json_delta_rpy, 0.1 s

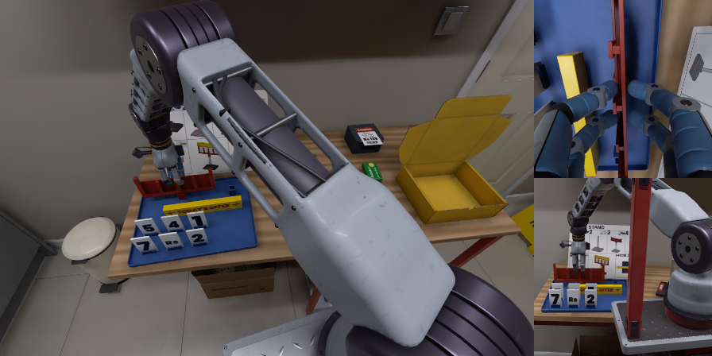R 832 301 899, 0 0 -100, 99 -12 0, 9, tips 18 -12 147, 18 13 146, -18 13 146, -18 -13 147. Base. Head -17 47. Camera 213 167 1505, 65 -19 -73, -29 -96 0

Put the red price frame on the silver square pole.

{"arm": {"grip": 0.01, "thumb": {"thumb_x": 0.0, "thumb_y": 1.5, "thumb_z": 0.0}, "index": {"index_x": 0.0, "index_y": -1.4, "index_z": 0.0}, "ring": {"ring_x": 0.0, "ring_y": 1.6, "ring_z": 0.0}}}
